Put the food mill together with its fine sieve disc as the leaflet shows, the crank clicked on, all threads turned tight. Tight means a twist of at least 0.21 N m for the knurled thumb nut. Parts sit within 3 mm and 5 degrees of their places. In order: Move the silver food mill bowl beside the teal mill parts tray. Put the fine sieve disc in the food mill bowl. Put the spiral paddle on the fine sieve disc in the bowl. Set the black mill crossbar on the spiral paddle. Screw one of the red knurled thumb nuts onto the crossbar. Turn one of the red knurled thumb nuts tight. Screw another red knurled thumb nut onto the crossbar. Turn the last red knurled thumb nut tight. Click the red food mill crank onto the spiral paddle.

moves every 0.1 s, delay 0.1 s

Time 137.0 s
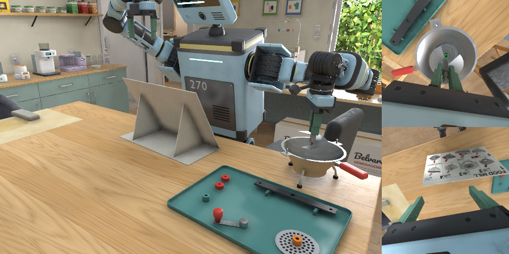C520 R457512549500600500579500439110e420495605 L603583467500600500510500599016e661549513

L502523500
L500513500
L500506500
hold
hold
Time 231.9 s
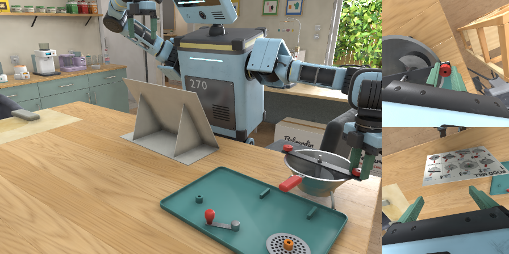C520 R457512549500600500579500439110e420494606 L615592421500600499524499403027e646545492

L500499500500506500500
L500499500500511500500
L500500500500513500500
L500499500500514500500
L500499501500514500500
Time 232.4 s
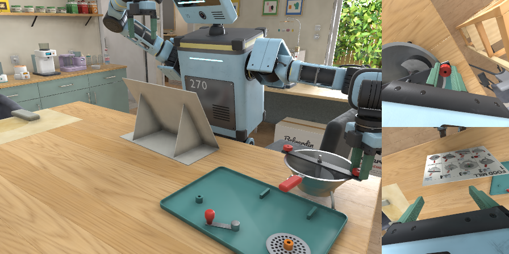C520 R457512549500600500579500439110e420494606 L615592421500600499508499400027e646545492

L500499501500514500500
L500500501500514500500
L500500500500514500500
L500500500500514500500
L500500501500513500500
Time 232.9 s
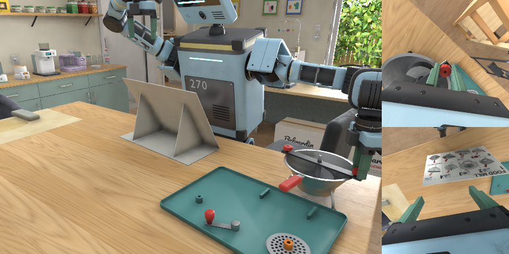C520 R457512549500600500579500439110e420494606 L615592421500600499482499402027e646544492

L500500501500508500500
hold
hold
L500500501500506500500
L500500501500511500500
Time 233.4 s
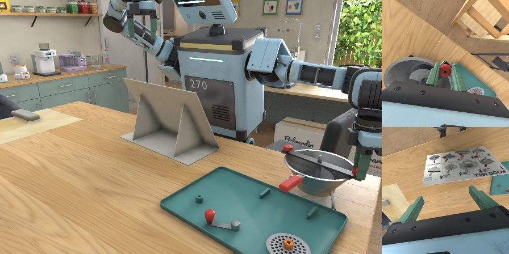C520 R457512549500600500579500439110e420494606 L615592421500600499472499404027e646544492

L500500501500513500500
L500500501501512500500
L500500501501509500500
L500499501500507499500
L500499501500506499500
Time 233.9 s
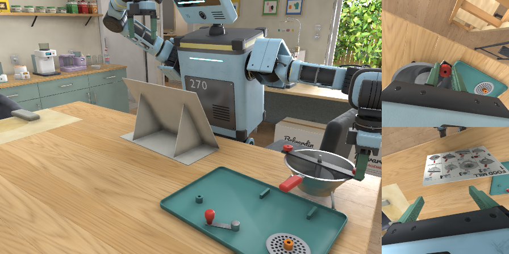C520 R457512549500600500579500439110e420494606 L615592421500600499454499411027e646544492

L500500501500505500500
L500500500501504500500
L500500500501504500500
L500499501500505500500
L500499501500505500500
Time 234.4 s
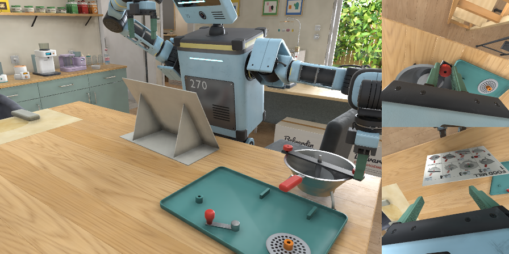C520 R457512549500600500579500439110e420494606 L615592421500600499447500415027e646545492

L500500501500505500500
L500500501500505500500
L500500501500505500500
L500500501501505500500
hold
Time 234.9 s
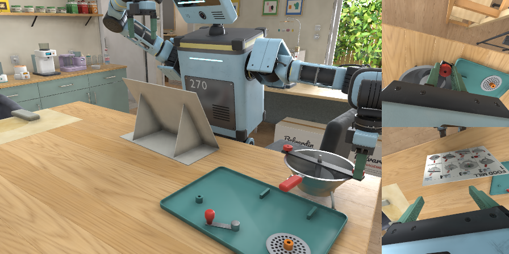C520 R457512549500600500579500439110e420494606 L615592421500600499440499420026e646544492

hold
L500500501500506500490
L500500501500512500500
L500500500500514500500
L501500500500515500500
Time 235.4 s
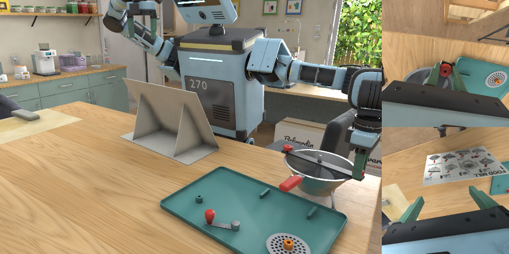C520 R457512549500600500579500439110e420494606 L615592421500600499429500429026e646545492

L501500500500515500500
L500500500500495500500
hold
hold
hold
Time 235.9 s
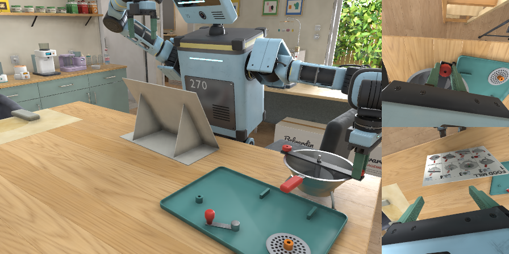C520 R457512549500600500579500439110e420494606 L615592421500600499428500431026e646545492

hold
L500500499500504500500
L500500499500508500500
L500500500500511500500
L500500501500511500500
L500500501500507500500
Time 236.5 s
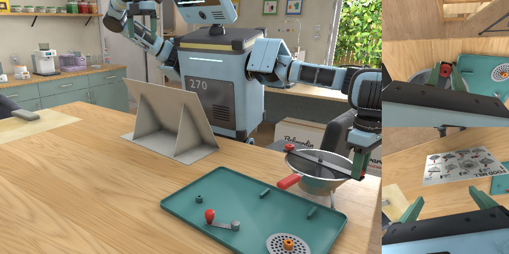C520 R457512549500600500579500439110e420494606 L615592420500600499421499439026e646545492

hold
hold
L501500500500501500516
hold
hold
hold
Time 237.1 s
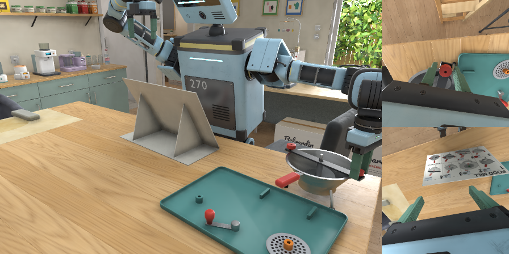C520 R457512549500600500579500439110e420494606 L615592421500600499419499442042e646545492

hold
hold
L499497500
L497492500500499500500
L492483498
L485477496500499500500
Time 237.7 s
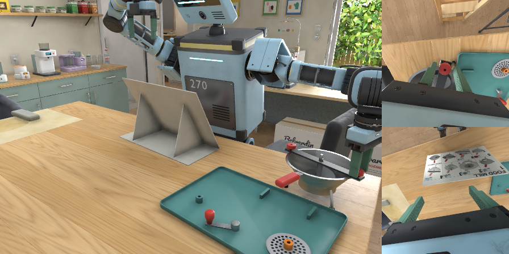C520 R457512549500600500579500439110e420494606 L614588420500600499419499442042e645546490

L471482491500498500500
L455493487501497500497e462523473
L445501484501495499500e458512472
L442504483500494499500e459503475
L441506484500494500500e457500477
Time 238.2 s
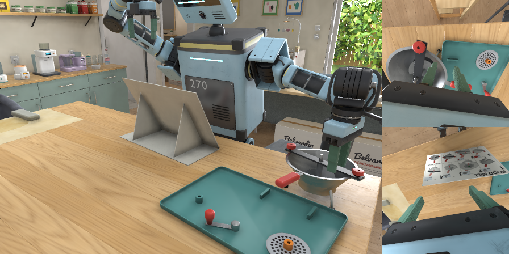C520 R457512549499600500579500439110e421494606 L593584414500600500423500437039e630554480

L442506484500495500500e454501480
L444506484499496500500e450501482
L447507485500496500497e451501486
L458504488e460498491
L472505492
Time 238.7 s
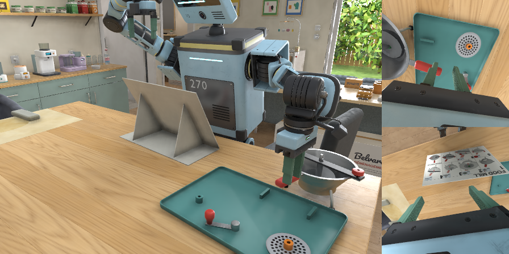C520 R457512549500600500579500439110e421494606 L563587406500600501429501430036e604554469

L485501495
L494501498
L499500499
hold
hold
hold
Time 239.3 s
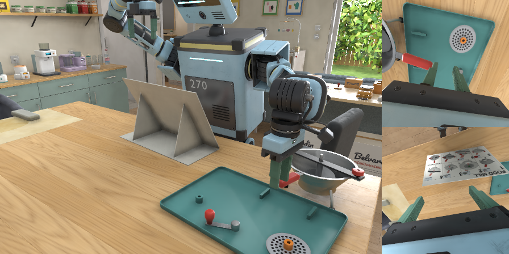C520 R457512549500600500579500439110e420494606 L557588404500600501429501430036e595554468

B500500499
B500502489
B500505472
B500508457
B500509453
B500507461
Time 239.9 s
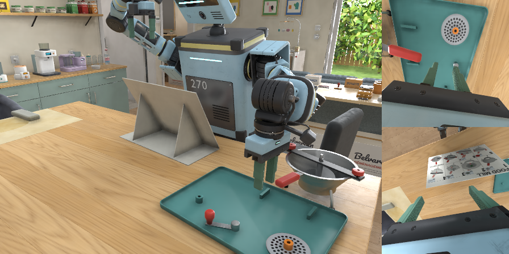C520 R456512554500600500574500433110e423494613 L545588402500600501424500436036e587554463

B499504478
hold
hold
L500500500
hold
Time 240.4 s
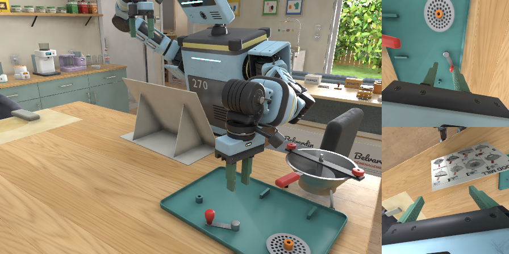C520 R455512559500600500569500428110e427494621 L532588401500600500419501442036e579554458

hold
hold
hold
hold
Le504493499
Le507488498
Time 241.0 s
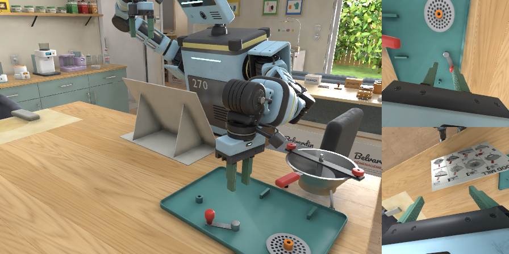C520 R455512559500600500569500428110e427494621 L532588401500600501419501442036e579554458

Le507487498
Le505489499
Le504489499
Le504488499
Le504489499
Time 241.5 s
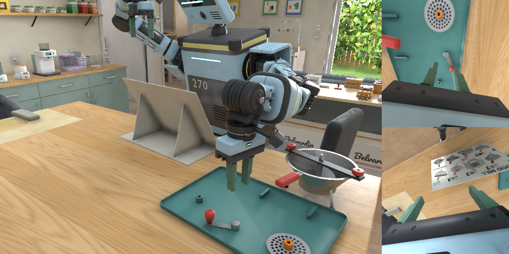C520 R455512559499600500569500428110e427494621 L532588401500600500419501442036e582547458

Le503489500
Le502488500
hold
L501501500
hold
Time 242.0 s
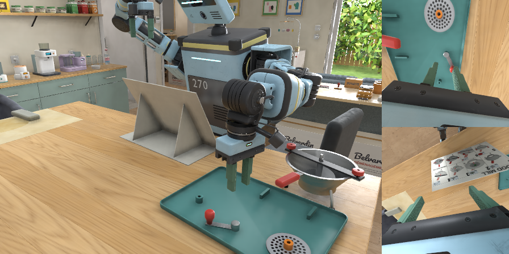C520 R455512559500600500569500428110e427494621 L532588401500600501419501442036e584542457

hold
hold
L500502500
L499507500
L499518500
L500529500
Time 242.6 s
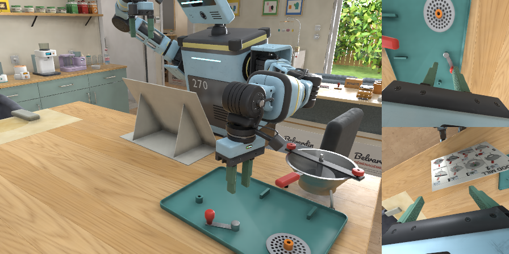C520 R455512559499600500569500428110e427494621 L532592401500600501419501442036e584544457

L500541500
L499547499e499516502
L499543500
L500532500
L500522500
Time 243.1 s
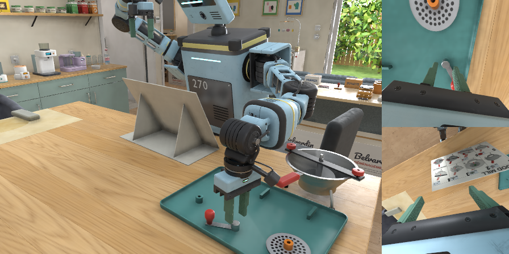C520 R455512559500600500569500428110e427494621 L532612401501600501419501442036e583550458

L500514500
L499507500
L500504500
hold
hold
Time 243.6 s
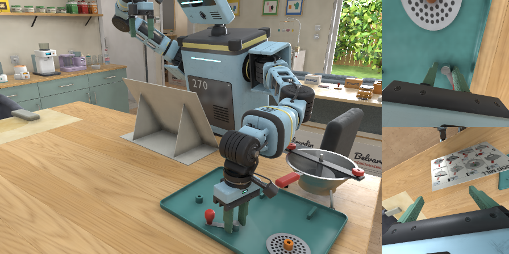C520 R455512559499600500569500428110e427494621 L532618401500600500419500442036e582554458

L500500500500500500464
hold
hold
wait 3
L500498500
L500493500
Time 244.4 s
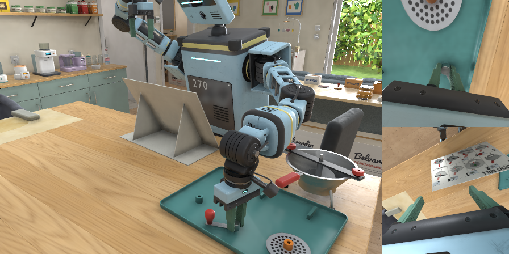C520 R455512559500600500569500428110e427494621 L532618401500600500419500442020e582554458

L501480501
L503466502
L508454504500503500500
L513448508500506500500
L522450513500509500500e532479502
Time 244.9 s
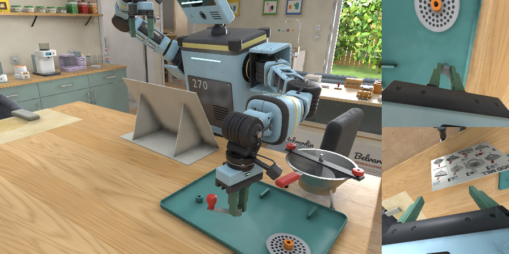C520 R455512559500600500569500428110e427494621 L533604402500600500418500443020e586548458

L531459518500513500500e540482505
L539472524501515500500
L546482528501516500500
L549491529501516500500
L550495530501516500500
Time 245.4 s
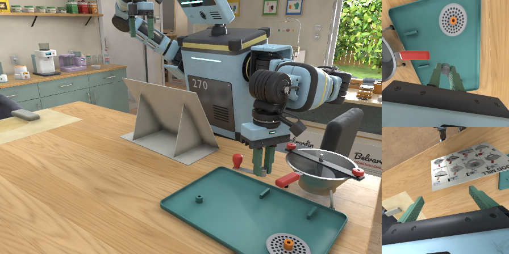C520 R455512559500600500569500428110e427494621 L551584413500600499407500464020e610541462

L549497530501516500500
L549496530501516500500
L550496530501515500500
L550497530501514500500
L549497529501510500500e539500539
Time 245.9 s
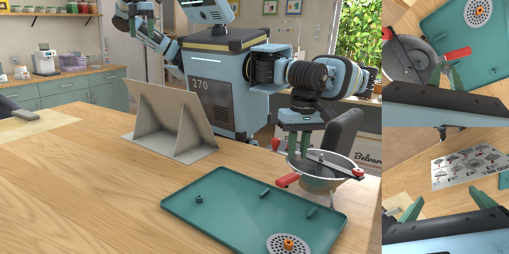C520 R455512559500600500569500428110e427494621 L578582429500600499400500493020e637540477

L544498527501506500500e533501538
L534501520501503500500
L522503513
L511503507
L504503502500500500500
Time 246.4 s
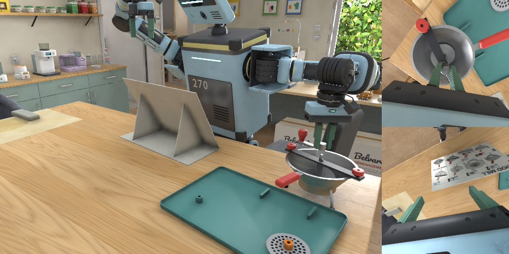C520 R455512559500600500569500428110e427494621 L599582441500600500400500504020e652539495

L501502500
hold
hold
hold
L500501500
L500503501
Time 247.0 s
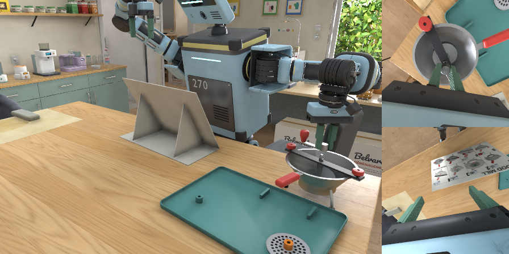C520 R455512559500600500569500428110e427494621 L600583442500600499400500504020e653539496

L500504501501500500500
L500505500
L499505500
L500505500
L500505500
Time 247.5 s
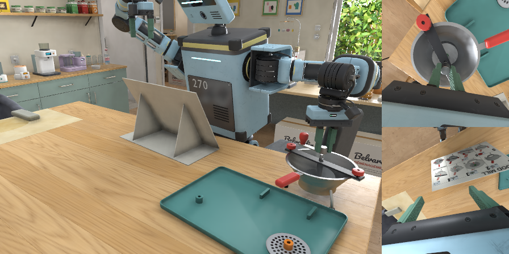C520 R455512559500600500569500428110e427494621 L600585442500600500400500504020e653539496

L500506500
L500506500
L500506500
L500505500
L500505500
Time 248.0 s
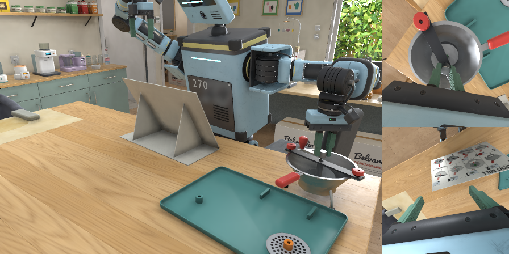C520 R455512559500600500569500428110e427494621 L600588442500600500400500504020e653539497

L500506500
hold
L500500500
hold
hold
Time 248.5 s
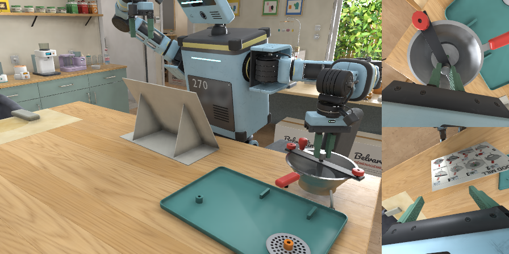C520 R455512559500600500569500428110e427494621 L600589442500600500400500504020e653539497

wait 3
L500503499
L500506500
L500508500
L501510500
L501512499
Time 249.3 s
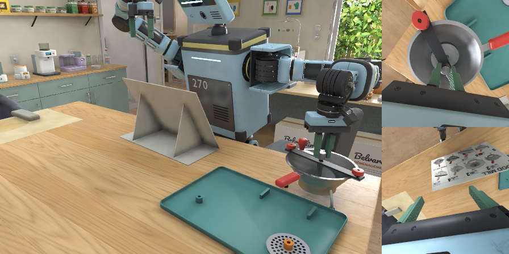C520 R455512560500600500569500428110e427494621 L600589442500600500400500504020e653539497

hold
L501510499
L501508499
L501505499
L501502499
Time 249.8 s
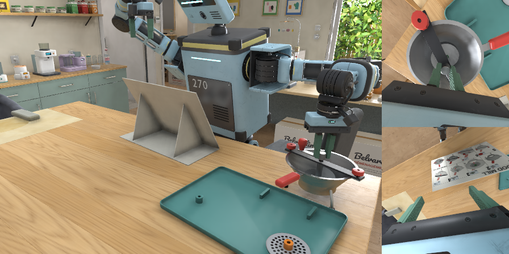C520 R455512560500600500569500428110e427494621 L600589442500600500400500504020e653539497

L501500499
L500499499
L500498500
hold
hold
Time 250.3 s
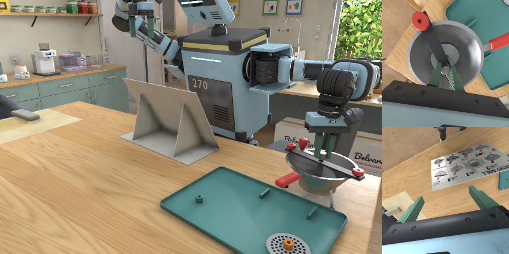C520 R455512559499600500569500428110e427494621 L600589442500600500400500504020e653539497

hold
hold
L500500500500500500520
hold
hold
hold
